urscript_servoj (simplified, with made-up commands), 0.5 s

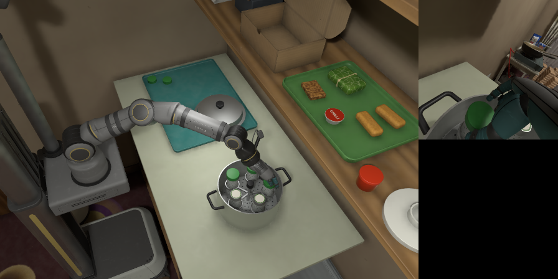R joints 5 63 -53 52 36 41 49, 637 -335 950, 37 7 -93, 17 -99 -1, 40, tips 13 3 105, 13 75 106, 5 37 61. Torso joints 519. Base. Camera 192 -879 1952, 24 60 -76, 93 -38 -1
servoj([0.0812, 1.0927, -0.9184, 0.9119, 0.6226, 0.7101, 0.8474])
rq_move(128)
set_thumb([0.013, 0.003, 0.105])
set_index([0.013, 0.075, 0.106])
set_middle([0.005, 0.037, 0.061])
set_torso([0.519])
set_base([0.000, 0.000, 0.0000])

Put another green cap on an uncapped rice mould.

servoj([-0.2711, 0.8604, -1.0247, 1.2791, 0.5405, 0.6663, 0.8470])
rq_move(127)
set_index([0.013, 0.076, 0.106])
set_middle([0.005, 0.037, 0.063])
set_base([0.000, 0.000, 0.0003])
